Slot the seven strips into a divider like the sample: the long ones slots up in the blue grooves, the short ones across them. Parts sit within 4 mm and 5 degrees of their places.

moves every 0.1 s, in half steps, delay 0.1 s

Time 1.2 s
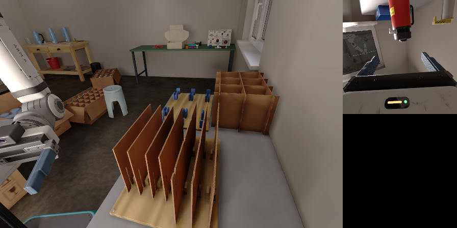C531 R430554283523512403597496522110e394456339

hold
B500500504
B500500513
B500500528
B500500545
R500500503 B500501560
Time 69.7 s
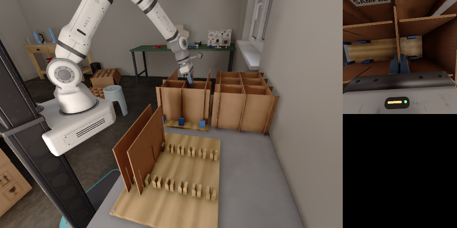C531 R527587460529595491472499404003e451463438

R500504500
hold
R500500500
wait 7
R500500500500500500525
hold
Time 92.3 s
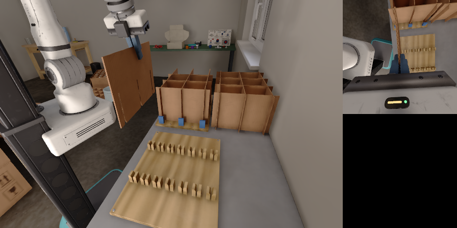C531 R473527390509594532596501471003e391440412

R548498600503522500500
R549500596501528499500
R551502592501534499500
R554502587501538499500
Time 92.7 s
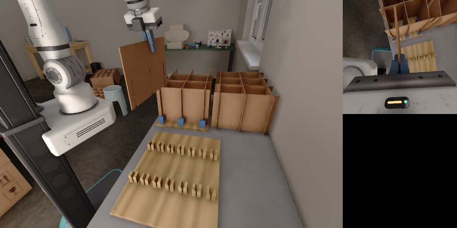C531 R483527411514594530589501455003e389440412

R555502585501538499500
R555502585501538499500
R553502585501538499500
R554502584501538499500
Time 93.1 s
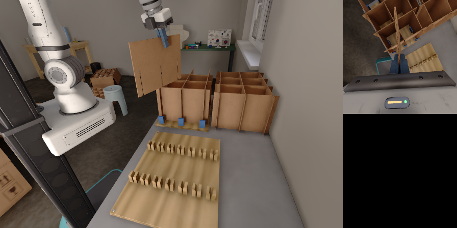C531 R495527430522594524573500432003e393440411

R554500584501538499500
R554500584501538499500
R554502584500538500500
R553502585501538501500
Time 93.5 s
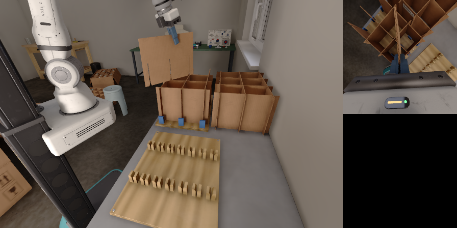C531 R507527448529594516551500414003e403441413

R551502584503538500500
R550500582501538499500
R550500582501538499500
R551500584500538500500
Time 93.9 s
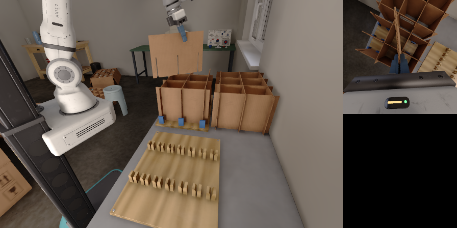C531 R518527466532594507524499403003e417443422

R550502582500536500500
R550500582501536499500
R548500584501538499500
R548500586500536500500
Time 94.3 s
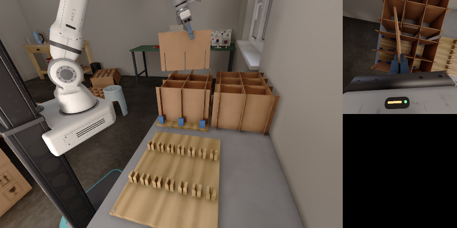C531 R529527484533594498496499400003e431451435

R548502592500530500500
R544504593501524499500
R535508593501516499500
R527510579501508499500
